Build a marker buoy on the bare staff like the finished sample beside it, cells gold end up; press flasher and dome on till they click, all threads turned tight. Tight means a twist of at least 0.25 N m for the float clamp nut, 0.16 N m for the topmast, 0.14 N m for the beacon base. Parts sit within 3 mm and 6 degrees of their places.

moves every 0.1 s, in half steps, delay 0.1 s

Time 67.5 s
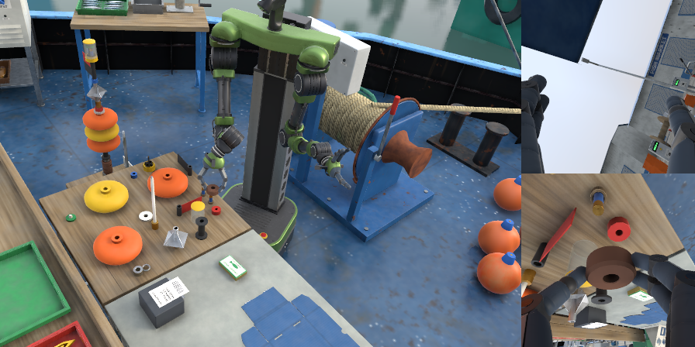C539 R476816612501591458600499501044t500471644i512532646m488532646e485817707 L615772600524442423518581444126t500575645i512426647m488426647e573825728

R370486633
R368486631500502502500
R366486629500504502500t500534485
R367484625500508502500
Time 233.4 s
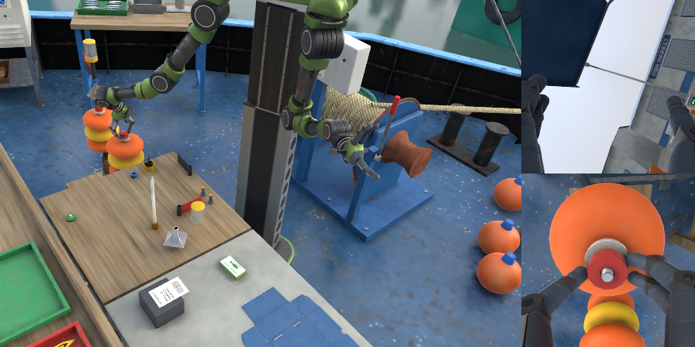C539 R363829712500600499432500427043t500469645i512529646m488529646e425733679 L603689514524441423518581444126t500575645i512426647m488426647e563743641

R504496500502342500500
R504496502502342500500
R502496502502342502500t500501500i500499500m500499500
R502498504502352502500t500504500i500495500m500496500
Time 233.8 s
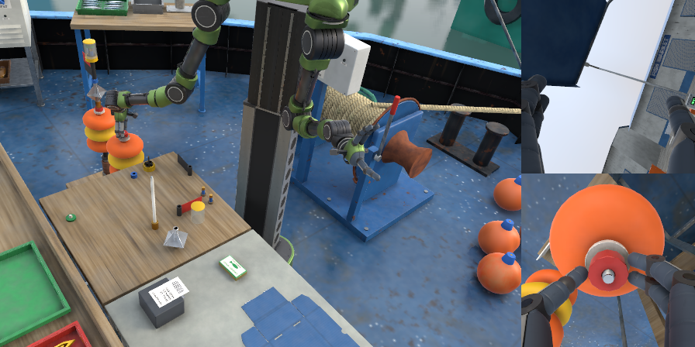C539 R363829712501600499506499400043t500469645i512529646m488529646e441741674 L603689514524442423518581444126t500575645i512426647m488426647e563743642

R502498504502366504500
R502496504502380504500t500504500m500496500
R499496506502412504500t500502500i500499500m500499500
Rt500508498i500495499m500495499
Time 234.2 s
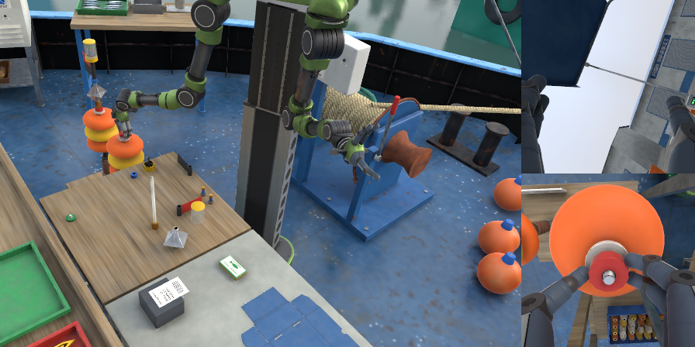C539 R364829712502600499572498431037t500472645i512526646m488526646e452744673 L603689514524441423518581444126t500575645i512426647m488426647e563743642

Rt500514496i500490497m500490497
Rt500514495i500488496m500488496
Rt500515495i500486496m500486496
Rt500514496
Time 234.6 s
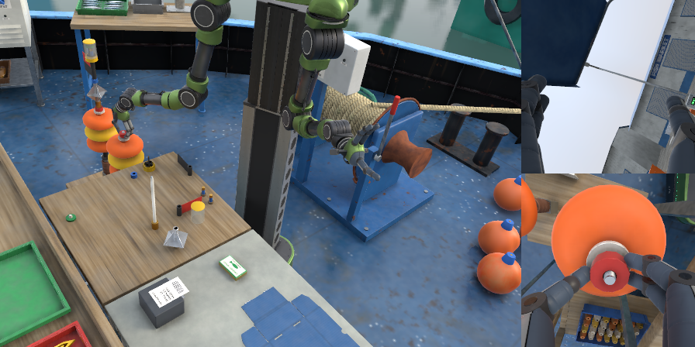C539 R363829712501600500586499449034t500475644i512525646m488526646e454744673 L603689514524441423518581444126t500575645i512426647m488426647e563743642

Rm500487497
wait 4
R502496502
hold
hold
R502496500500530500500
R504496500500562500500
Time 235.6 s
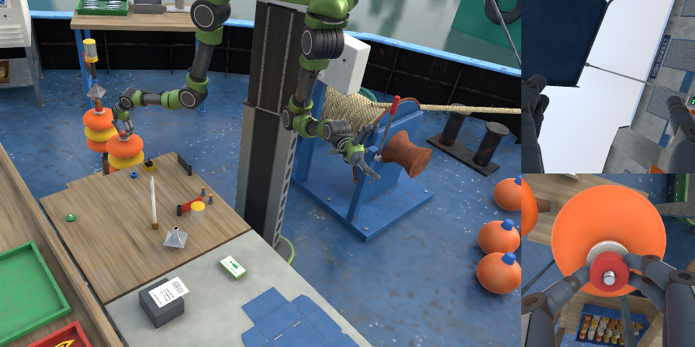C539 R363829712501600500586499449033t500474645i512524646m488525646e454744673 L603689514524441423518581444126t500575645i512426647m488426647e563743642

R502496500500592500500
R502496502502616500500
R500496502502634500500
R500496502504648500500
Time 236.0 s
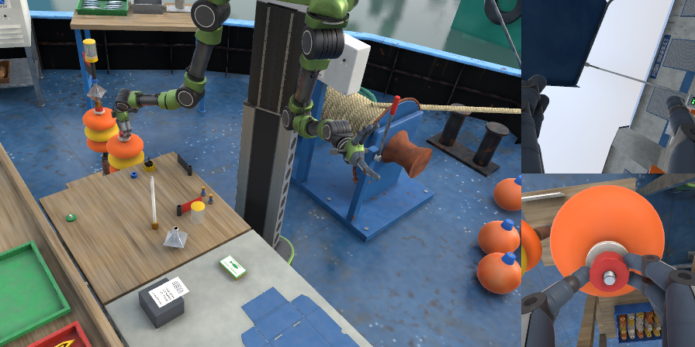C539 R364829712502600498546498411033t500474645i512524646m488525646e448743674 L603689514524441423518581444126t500575645i512426647m488426647e563743642

R500496504504656500500
R500496504504658500500
R500496504504658500500
R500496502502658498500
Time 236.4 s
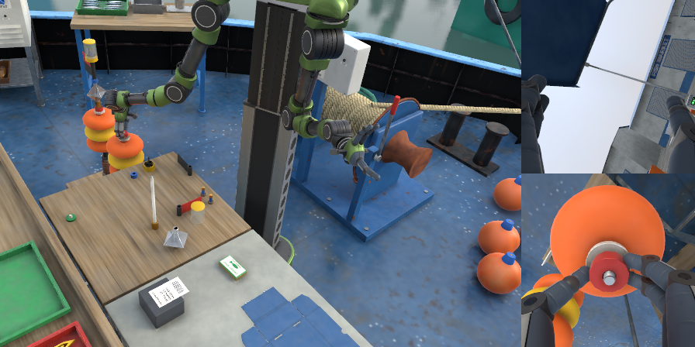C539 R364829712500600499476499403033t500474645i512524646m488525646e438740675 L603689514524441423518581444126t500575645i512426647m488426647e563743642

R502496502502652498500t500511497i500491498m500490498
R504494502500614498500t500504499i500497499m500497499
R504494502500568498500t500499500i500501500m500501500
Rt500498500i500502500m500502500
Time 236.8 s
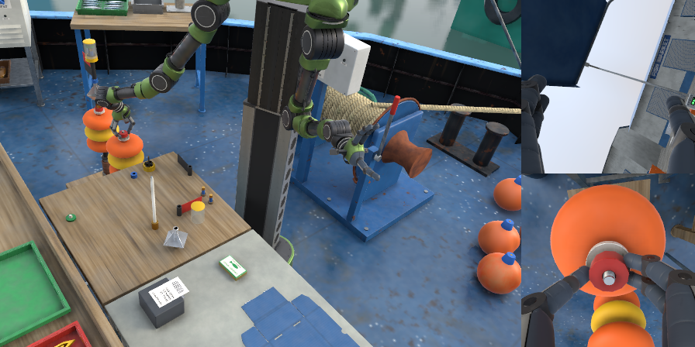C539 R364829712500600500418500443035t500474645i512525646m488526646e422731681 L603689514524441423518581444126t500575645i512426647m488426647e563743642

Rt500497500i500503500m500503500
hold
hold
hold
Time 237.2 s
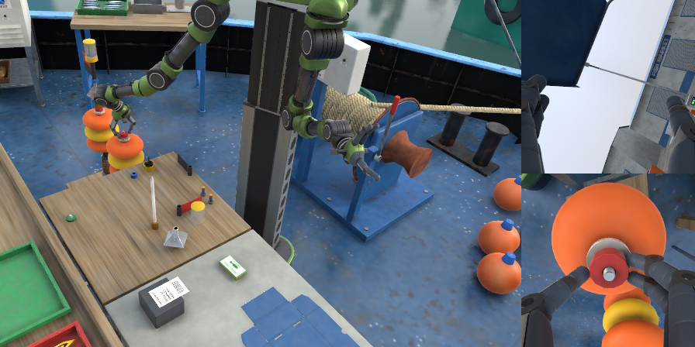C539 R364828713500600500413500450041t500470645i512528646m488529646e420730682 L603689514524441423518581444126t500575645i512426647m488426647e563743641

R500500500500492500500
R500500500500454500500
R500500498500408500500
R502498498500372500500i500501500
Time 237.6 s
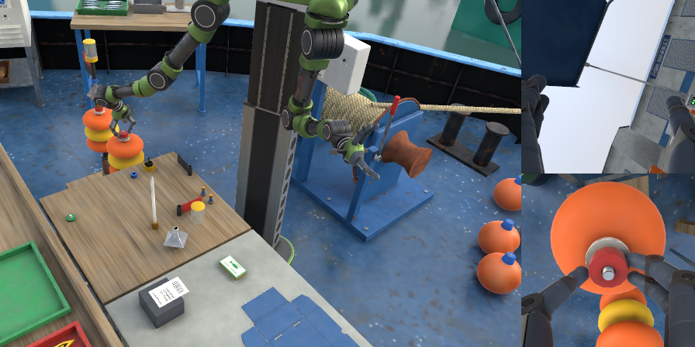C539 R363829713500600500424500436041t500470645i512528646m488529646e423732680 L603689514524441423518581444126t500575645i512426647m488426647e563743642

R504498498500352500500
R506496501500346500500t500499500m500501500
R504496500500342500500i500501500
R504496502502342502500
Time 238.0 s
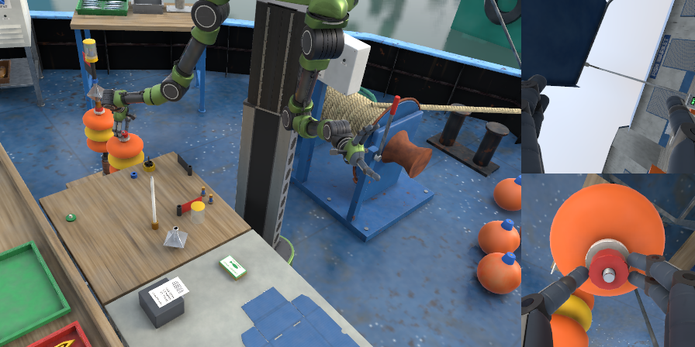C539 R363829712501600499481499402042t500470645i512529646m488529646e434738676 L603689514524442423518581444126t500575645i512426647m488426647e563743641

R502498502502344502500t500503500i500496500m500496500
R502498502502356504500t500504500m500495500
R502496504502370504500i500495500
R502496504502388504500t500501500i500499500m500499500
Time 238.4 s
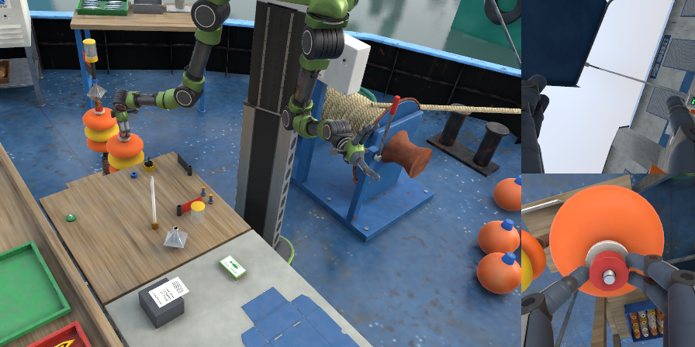C539 R364829712502600498558497419037t500472645i512526646m488526646e449743673 L603689514524441423518581444126t500575645i512426647m488426647e563743642

R499496506504422504500t500507499i500495499m500495499
R499496506504464504500t500513496i500490497m500491497
R502498504502516502500m500490497
R502498502500560500500t500510498m500490498
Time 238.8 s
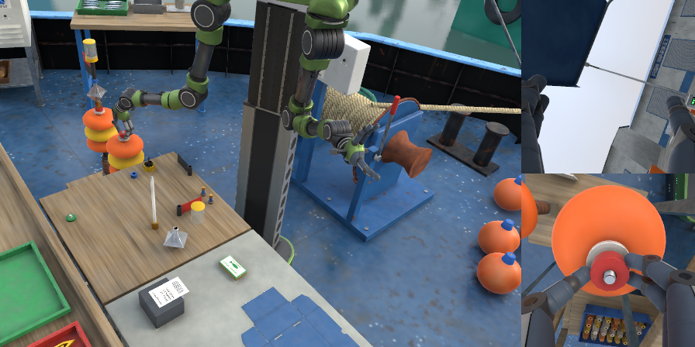C539 R363829712501600500584499445033t500475644i512525646m488525646e454744673 L603689514524441423518581444126t500575645i512426647m488426647e563743642

R502498502500592500500t500510498m500490498
R500498502502616500500i500490498
R500498502502634500500t500511497
R500498502504648500500
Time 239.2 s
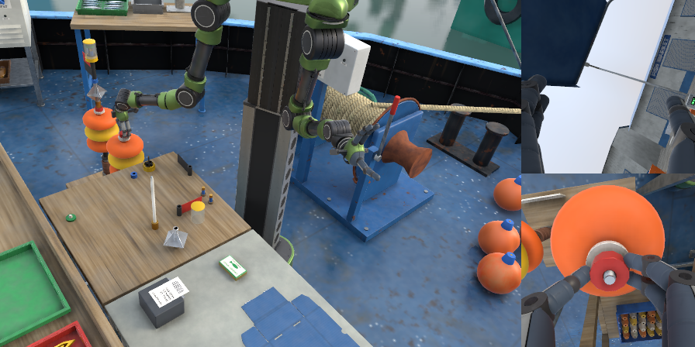C539 R364829712501600499552498415033t500475645i512525646m488525646e450743673 L603689514524441423518581444126t500575645i512426647m488426647e563743642

R500498504504656500500
R500498504504658500500
R500498504504658500500m500489497
R500498502502660498500m500490498
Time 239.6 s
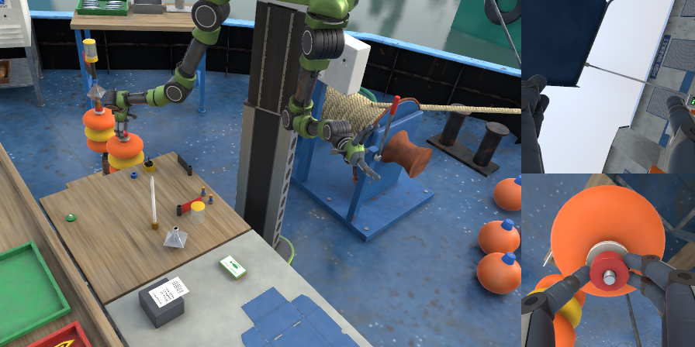C539 R364829712500600499465499406033t500475645i512525646m488525646e434738676 L603689514524441423518581444126t500575645i512426647m488426647e563743642

R502498502500650498500t500508498i500494498m500493498
R504498502500608498500t500502500i500498500m500498500
R504498502500564498500t500499500i500501500m500501500
Rt500498500i500502500m500502500
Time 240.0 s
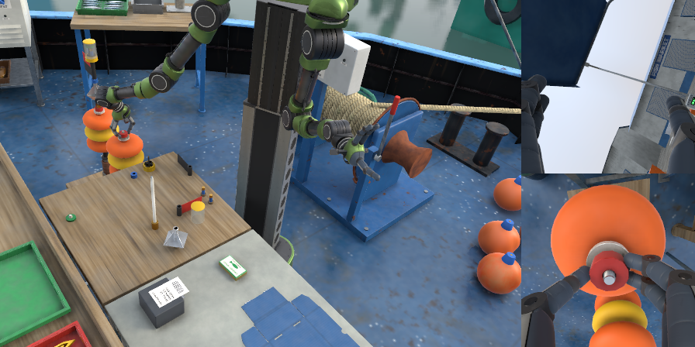C539 R364829712500600500417500444034t500474645i512525646m488525647e422731681 L603689514524441423518581444126t500575645i512426647m488426647e563743642

R502498500t500497500i500503500m500503500
hold
Ri500502500m500502500
hold
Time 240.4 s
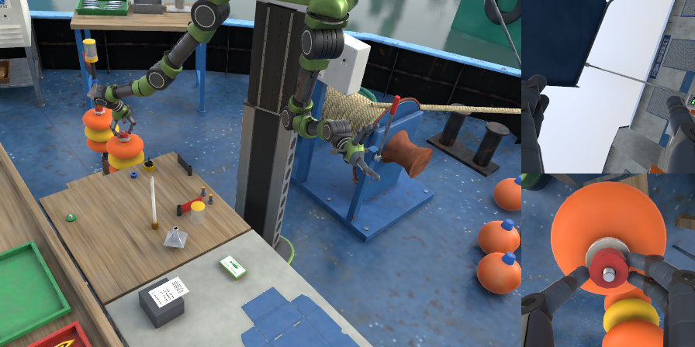C539 R364828713501600500413501451040t500471645i512528646m488528647e419729682 L603689514524441423518581444126t500575645i512426647m488426647e563743641

R502498500500488500500
R502498500500448500500m500501500
R502500498498404500500t500499500
R502498498498368500500
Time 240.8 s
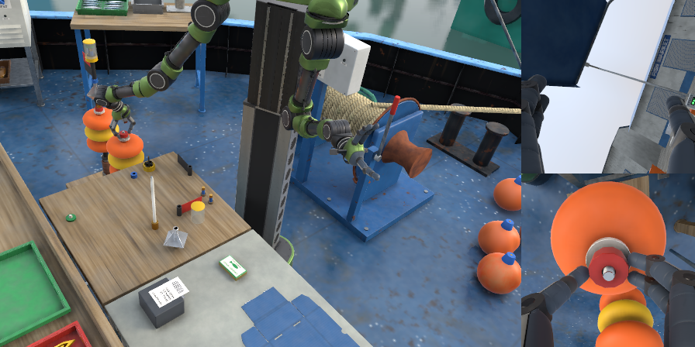C539 R363829713501600500420500440041t500471645i512529646m488529647e420730682 L603689514524441423518581444126t500575645i512426647m488426647e563743642

R504498498500352500500t500499500
R504496500502344502500t500499500i500501500
R504496500502342502500
R502496502502340502500
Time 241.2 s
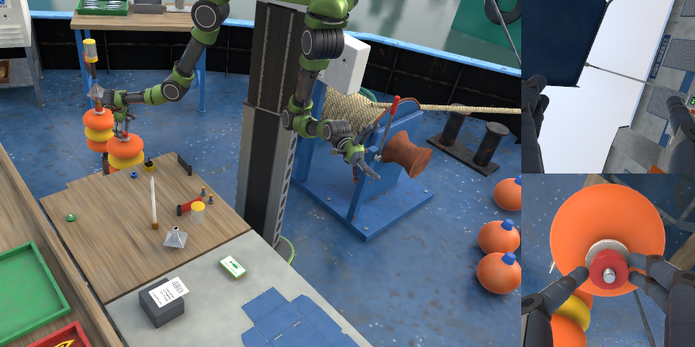C539 R363829712501600498494498400043t500470645i512530646m488529647e439740675 L603689514524442423518581444126t500575645i512426647m488426647e563743641

R502496502502344502500t500504500i500495500m500495500
R502498502502358502500i500495500
R502498504502372504500t500504500i500495500
R499496506502392504500t500503500i500498500
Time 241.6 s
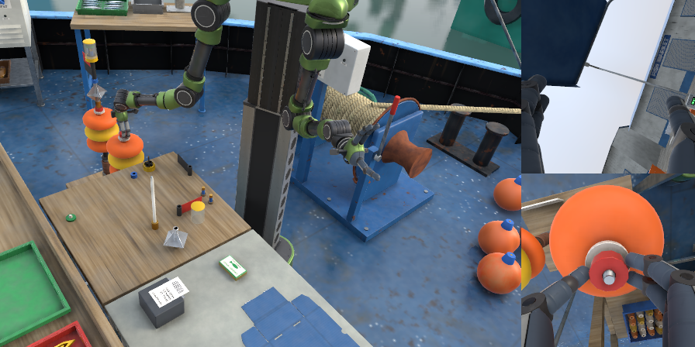C539 R364829712502600498559497420037t500472645i512526646m488526647e449743673 L603689514524441423518581444126t500575645i512426647m488426647e563743642

R499496506504426504500t500509497i500494498m500494498
Rt500515495i500490497m500489497
Rt500515495i500489497m500487496
Rt500515496i500488497m500486496
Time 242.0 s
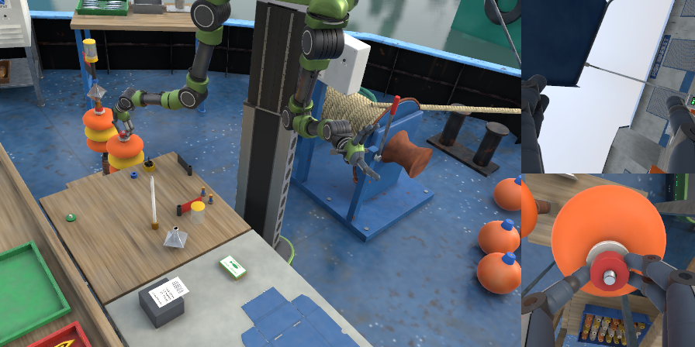C539 R363829712501600500586499448034t500474645i512525646m488526647e453744673 L603689514524441423518581444126t500575645i512426647m488426647e563743642

hold
hold
hold
R504498500500532500500
R504498500498564500500t500513496i500489497m500487497
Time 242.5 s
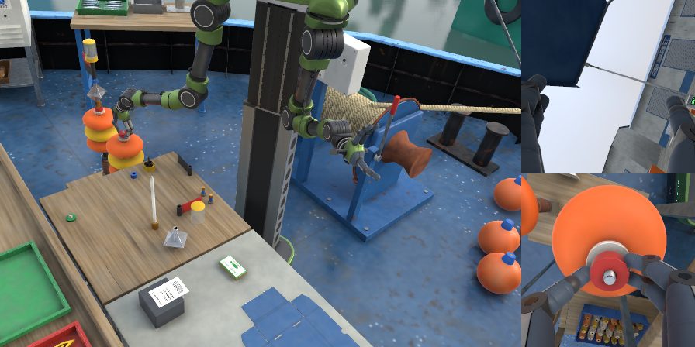C539 R363829712501600500586500449033t500475645i512525646m488525646e454744673 L603689514524441423518581444126t500575645i512426647m488426647e563743642

R502498500500594500500i500490497m500488497
R502498500502616500500t500512497
R500498502502634500500
R500498502504646500500i500491498m500489497
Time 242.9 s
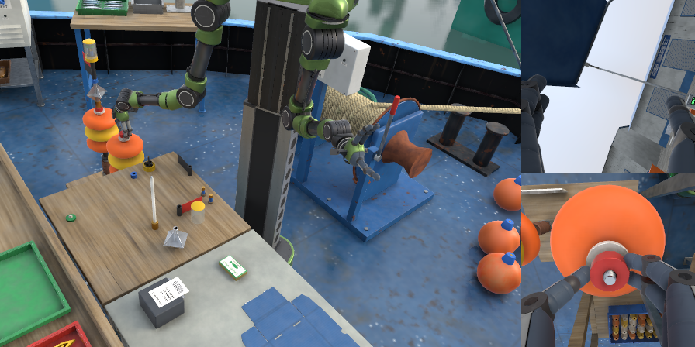C539 R364829712501600499560498420033t500475645i512525646m488525646e450743673 L603689514524441423518581444126t500575645i512426647m488426647e563743642

R500498504504654500500t500511497
R500498504504658500500
R500496504504660500500
R500498502502660500500
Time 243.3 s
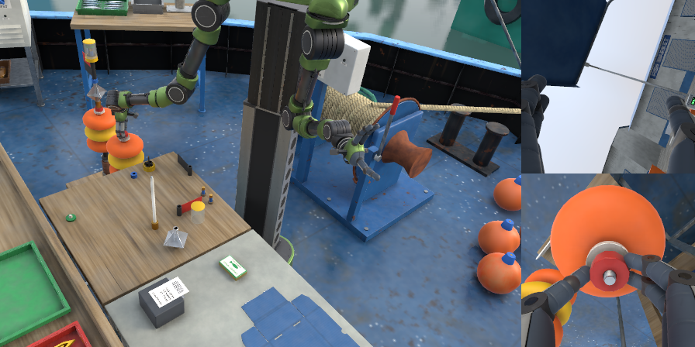C539 R364829712500600499487499401033t500475645i512525646m488525646e438739675 L603689514524441423518581444126t500575645i512426647m488426647e563743642

R502496502502652498500t500508498i500494499m500492498
R502496502500612498500t500503499i500498499m500497499
R504496502500568498500t500499500i500501500m500501500
Rt500498500i500502500m500502500
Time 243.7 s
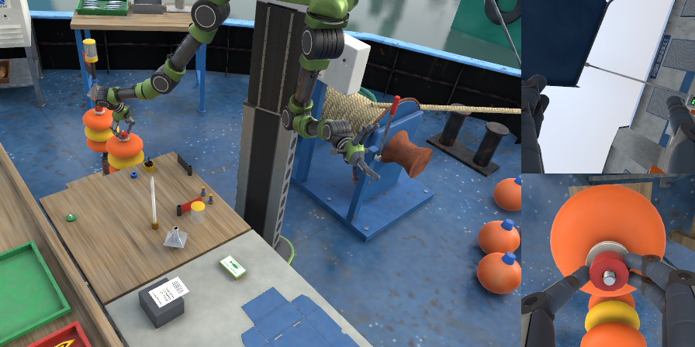C539 R363829712500600500421500439034t500474645i512525646m488525646e422731681 L603689514524441423518581444126t500575645i512426647m488426647e563743642

Rt500497500i500503500m500503500
Ri500503500m500503500
hold
hold
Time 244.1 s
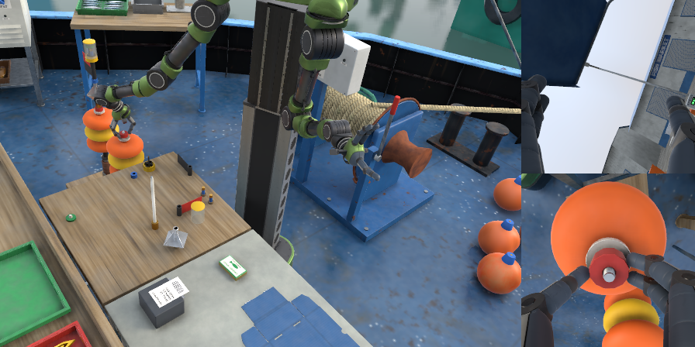C539 R364829713500600501413501451041t500471645i512529646m488529647e420729682 L603689514524441423518581444126t500575645i512426647m488426647e563743641

R500500500498492500500
R500500498498452500500t500499500
R500500498500408500500
R502498498500370500500
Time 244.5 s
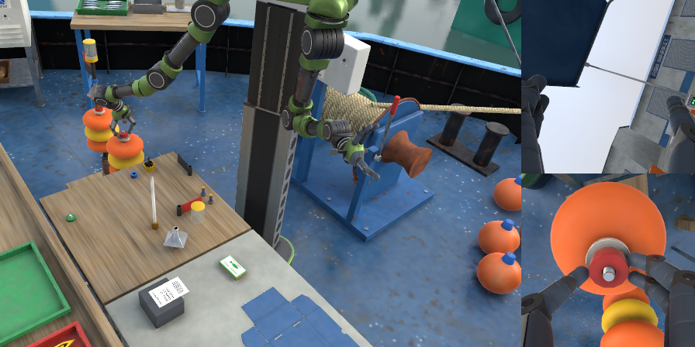C539 R363829713500600500416500446042t500470645i512529646m488529647e420730682 L603689514524441423518581444126t500575645i512426647m488426647e563743642

R504496498500352500500
R506496501502346500500
R506496501502342500500
R504498502502342502500
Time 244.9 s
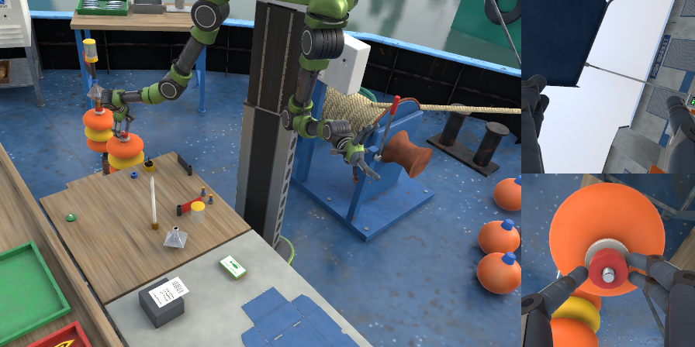C539 R363829712501600499481499402043t500470645i512529646m488530647e438740675 L603689514524442423518581444126t500575645i512426647m488426647e563743641

R502498502502344502500t500504500i500496500m500496500
R502498502502356502500m500495500
R502496504502370504500t500504500i500496500
R500496504502388504500t500503500
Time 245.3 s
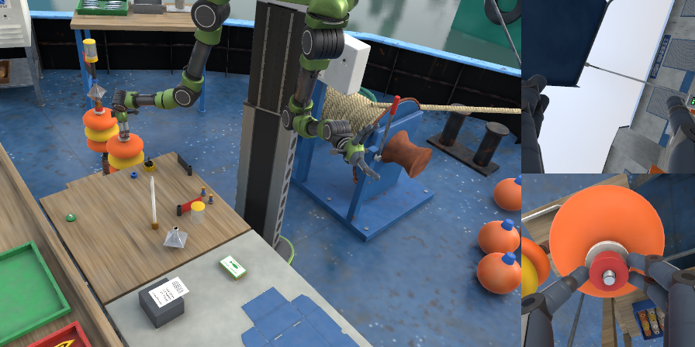C539 R364829712502600499558498419037t500472645i512526646m488526647e451743673 L603689514524441423518581444126t500575645i512426647m488426647e563743642

R499496506502422504500t500509497i500494498m500494498
R499496506502464504500t500515495i500489497m500490497
R502498504502516502500i500488497m500489497
R502498502500560500500t500514496i500487497m500487497
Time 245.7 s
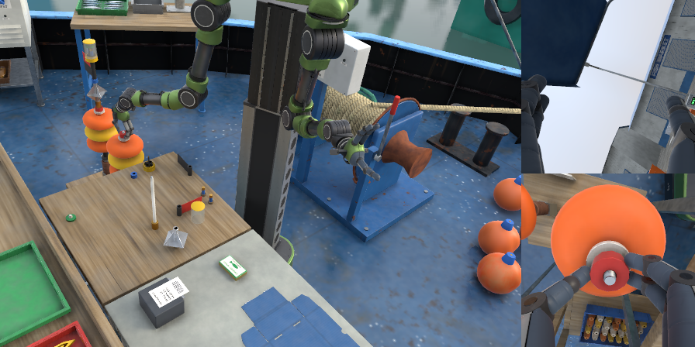C539 R363829712501600499585499447033t500475644i512525646m488525646e453744673 L603689514524441423518581444126t500575645i512426647m488426647e563743642

R502498500500592500500
R500496502502618500500t500514496
R500496502504634500500
R500498504504648500500
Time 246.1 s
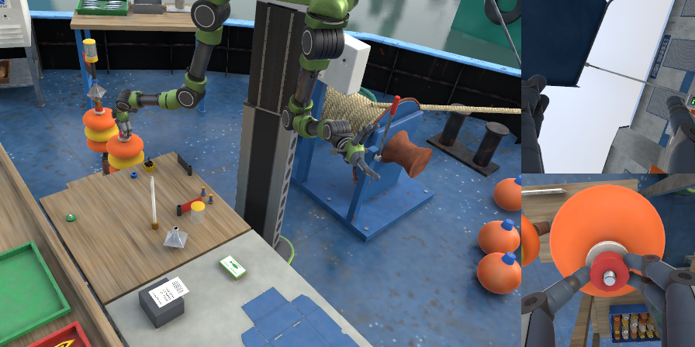C539 R364829712501600498552498415033t500475644i512524646m488524646e448743674 L603689514524441423518581444126t500575645i512426647m488426647e563743641

R500498504504654500500t500513496i500490497m500489497
R500496504504658500500m500490497
R500496502504660500500t500512497
R500496502502660498500
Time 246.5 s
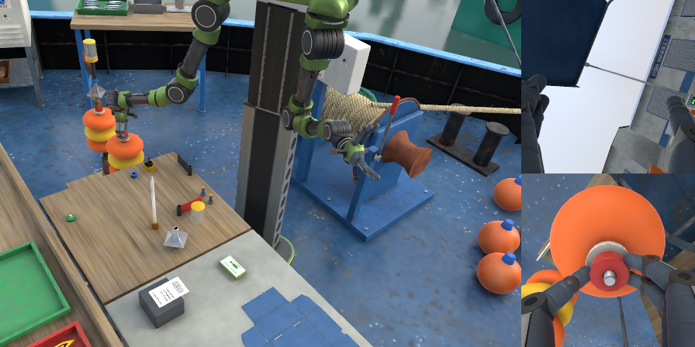C539 R364829712500600499474499403033t500475644i512525646m488524646e434738676 L603689514524441423518581444126t500575645i512426647m488426647e563743642

R502496502502648498500t500509498i500493498m500493498
R502496502500608496500t500503500i500498500m500498500
R504496502500564498500t500499500i500501500m500501500
Rt500498499i500503500m500502500
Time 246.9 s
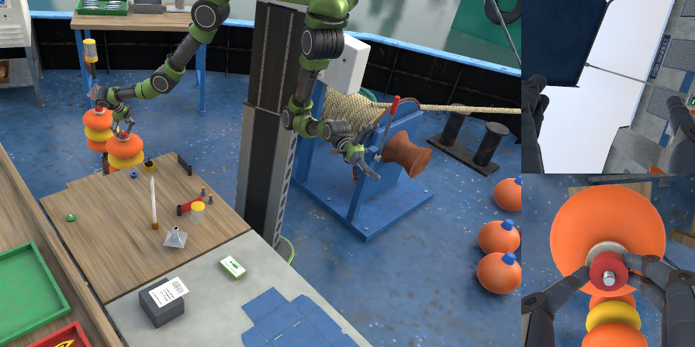C539 R363829712500600500420500440034t500474645i512525646m488525646e422731681 L603689514524441423518581444126t500575645i512426647m488426647e563743642

Rt500497499i500503500m500503500
hold
Rt500499500i500501500m500502500
hold
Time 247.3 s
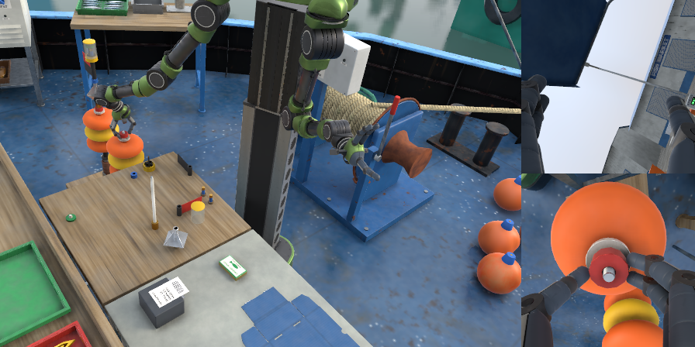C539 R364829713500600500413501450040t500471644i512528646m488528647e420729682 L603689514524441423518581444126t500575645i512426647m488426647e563743641

R502500500500488500500
R500500498500448500500
R502500498500404500500
R502498498498368500500
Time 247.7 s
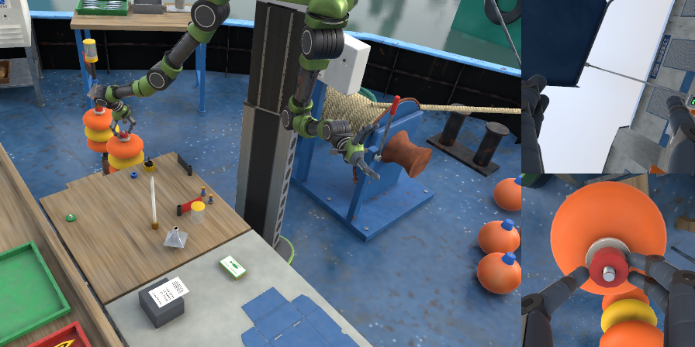C539 R363829713500600500420500440041t500471644i512529646m488529647e423732680 L603689514524441423518581444126t500575645i512426647m488426647e563743641

R504496500500352500500m500501500
R504496500500344500500t500499501i500501500
R504496500502342500500
R504498502502342502500t500499501
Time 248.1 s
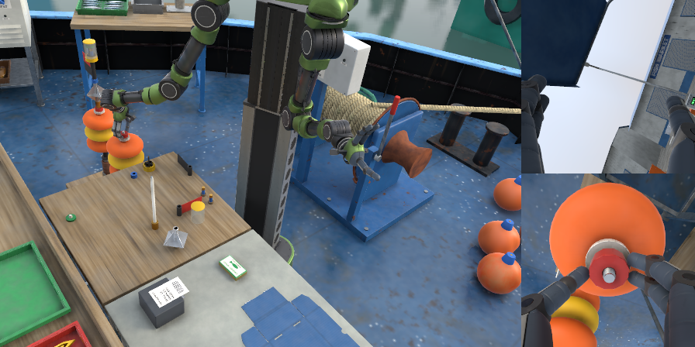C539 R363829712501600498483498401042t500470645i512529646m488529647e439740675 L603689514524442423518581444126t500575645i512426647m488426647e563743641

R502498502502344502500t500504500i500496500m500495500
R502498502502358502500
R502496504502372504500t500504500i500496500
R500496504502392504500t500504499m500497499
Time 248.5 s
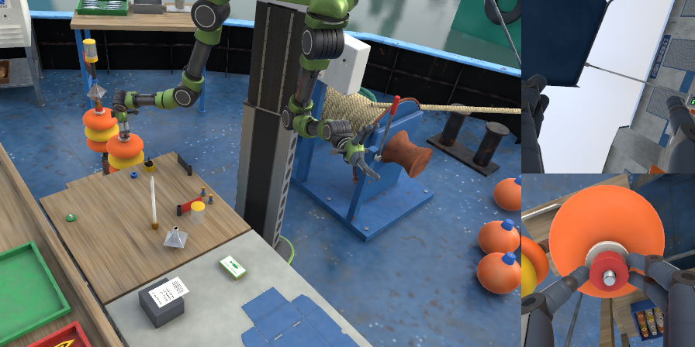C539 R364829712502600498559497420037t500472645i512526646m488526647e451743673 L603689514524441423518581444126t500575645i512426647m488426647e563743642

R499496506502426504500t500510497i500494498m500493498
Rt500516495i500489497m500489497
Rm500488496
Ri500488497m500487496
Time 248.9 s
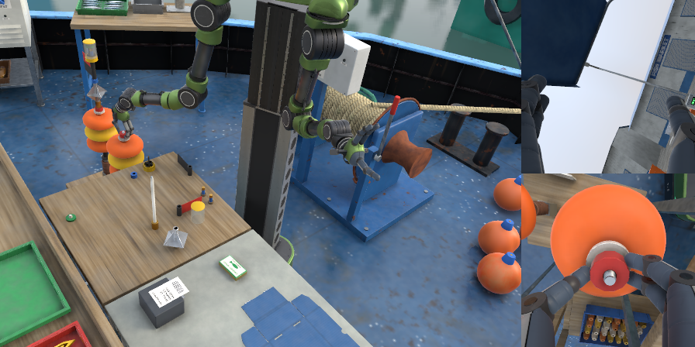C539 R363829712501600500585499447034t500475645i512525646m488526647e453744673 L603689514524441423518581444126t500575645i512426647m488426647e563743642

Rt500510497i500491498m500490497
Rt500512497i500490498m500489497
Rt500513496i500489497m500488497
Rt500514496m500487497
R502496500500508500500t500511497i500491498m500490498
R504498500500538500500t500509498i500493499m500491498
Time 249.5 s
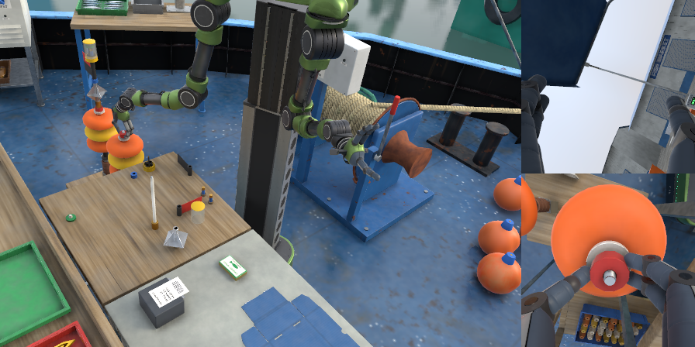C539 R363829712501600500586499449033t500475645i512525646m488525646e453744674 L603689514524441423518581444126t500575645i512426647m488426647e563743642

R504498500500568500500m500492498
R502498500502598500500t500508498
R502498500502622500500i500494498
R500498502504640500500t500507498m500493498
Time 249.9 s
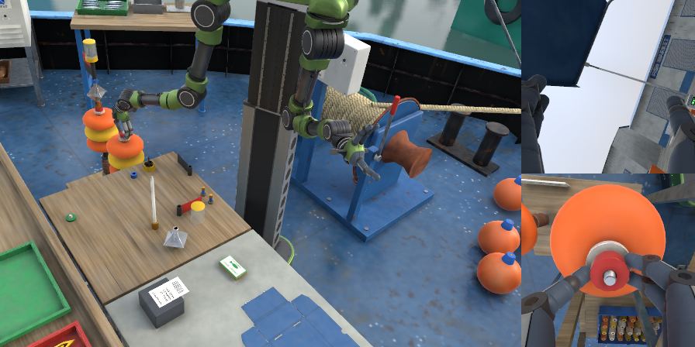C539 R364829712502600499570498428033t500475645i512525646m488525647e452744673 L603689514524441423518581444126t500575645i512426647m488426647e563743642

R500498502504652502500
R500496504504658500500i500495499
R500496504504660500500t500509498i500494499m500492498
R500496504504660498500t500512497i500492498m500490498
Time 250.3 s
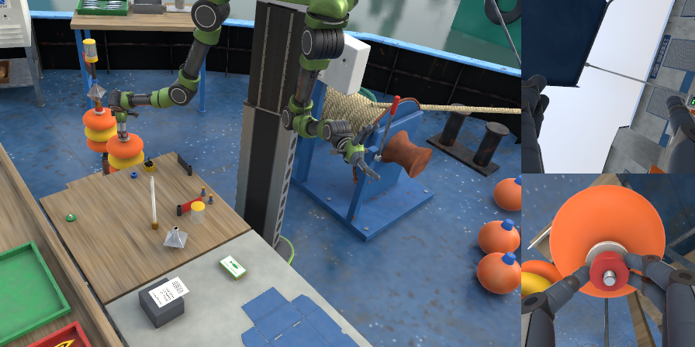C539 R364829712501600498502498400034t500474645i512525646m488525646e441741675 L603689514524441423518581444126t500575645i512426647m488426647e563743642

R500496502502660498500t500513496i500490497m500489497
R502496502502642498500t500508498i500494499m500493499
R502496502500600498500t500501500i500499500m500499500
Rt500499500i500502500m500501500
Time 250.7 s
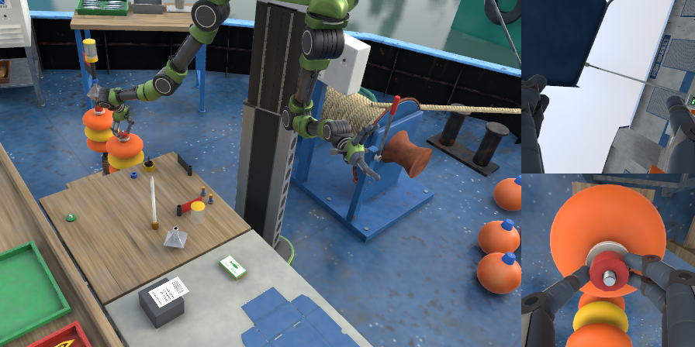C539 R363829712500600500422500437034t500474645i512525646m488525647e421731681 L603689514524441423518581444126t500575645i512426647m488426647e563743642

Rt500497500i500503500m500503500
Rt500497500i500503500m500503500
Ri500502500
hold
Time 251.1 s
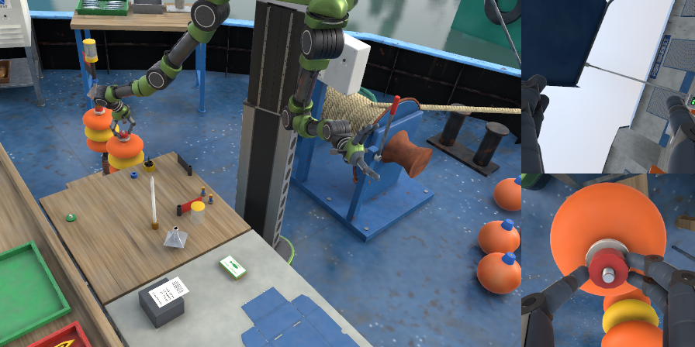C539 R363829712500600500413500450039t500471645i512528646m488527647e419729682 L603689514524441423518581444126t500575645i512426647m488426647e563743641

Rt500499500i500501500m500501500
R502498500500482500500m500501500
R502498500500440500500t500499500i500501500m500501500
R502500498500396500500
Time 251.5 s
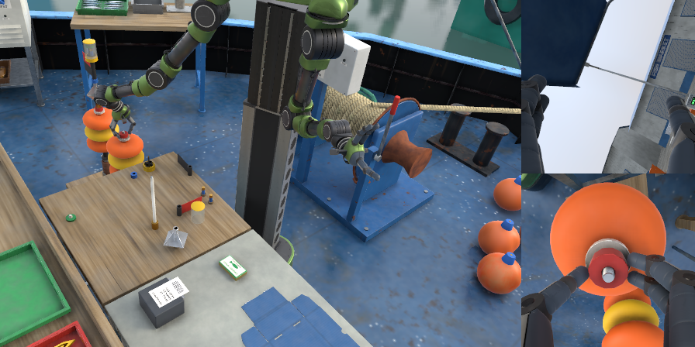C539 R363829713501600500415500447042t500470645i512529646m488529647e420730681 L603689514524441423518581444126t500575645i512426647m488426647e563743642

R502498498500364500500t500499500
R504498498500350500500
R504496500502344502500
R504496502502342502500
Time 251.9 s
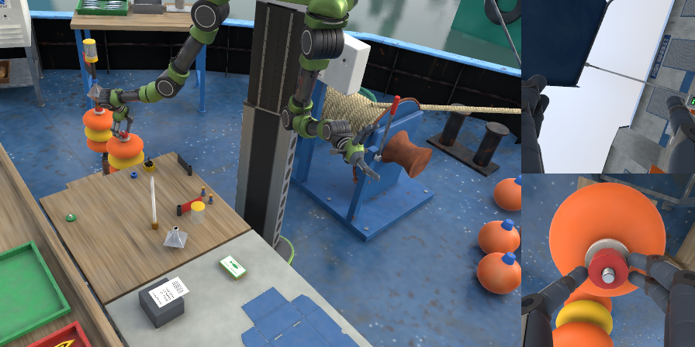C539 R363829712501600499458499409043t500469645i512530646m488529647e431736677 L603689514524442423518581444126t500575645i512426647m488426647e563743641

R504496502502340502500
R502496502502346502500t500505500i500495500m500495500
R502498502502360502500
R500496504502374504500
